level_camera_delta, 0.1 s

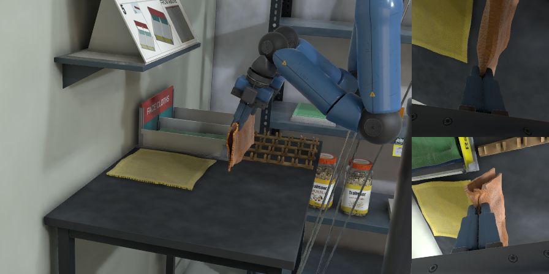R 156 393 1572, -33 94 10, 90 34 -26, 6. L 106 394 1405, -32 94 10, 90 34 -27, 5. Base. Camera 1395, 2 30 96, 100 -6 0

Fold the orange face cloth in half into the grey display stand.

R500500502500500500499 L500500502499500501499 B505484462
